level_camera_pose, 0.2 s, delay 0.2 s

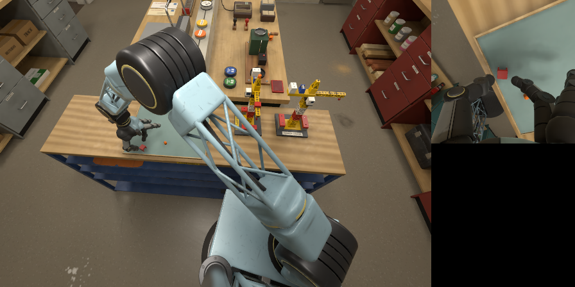R -382 805 455, 0 100 0, 46 0 89, 34, tips 0 -30 176, 30 125 157, 0 28 178, -30 125 156. Base. Camera 1697, 0 87 49, 100 0 0
R404701364500600500546500589034t500500500i500500500m500500500r500500500 B500500500

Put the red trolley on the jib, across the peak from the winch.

R405703363501600500546500589034r500500501
